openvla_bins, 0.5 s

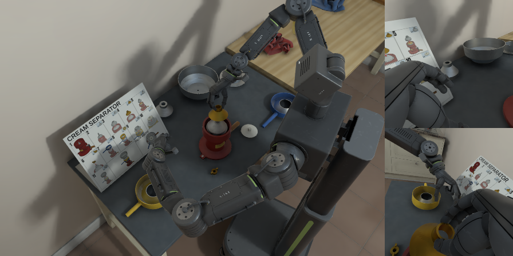R 107 -87 1376, 6 89 45, -96 17 -21, 20, tips 13 23 105, 20 56 105, 5 56 105, -8 36 48, -18 35 43. L -87 70 1419, 48 18 86, 41 82 -40, 56, tips 12 -5 105, 20 -74 105, 6 -74 106, -9 -34 55, -18 -33 50. Base. Camera 2117, 0 -60 -80

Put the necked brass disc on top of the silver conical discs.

129 147 152 129 127 127 17 128 128 128 128 128 128 128 128 128 128 128 128 128 128 128 128 128 128 128 128 128 175 128 128 128 128 128 128 128 128 128 128 128 128 128 128 128 128 128 128
